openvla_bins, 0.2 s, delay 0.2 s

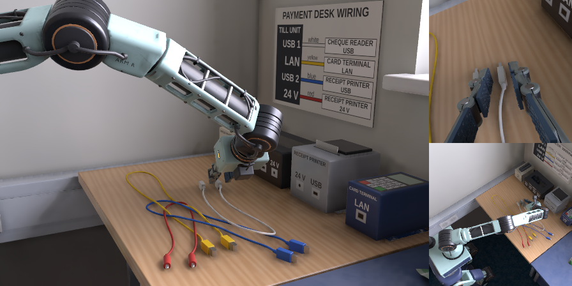R 16 77 1076, -25 37 89, 95 -6 29, 27. Camera 372, 0 -97 -24

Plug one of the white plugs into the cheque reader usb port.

128 130 128 128 128 128 51
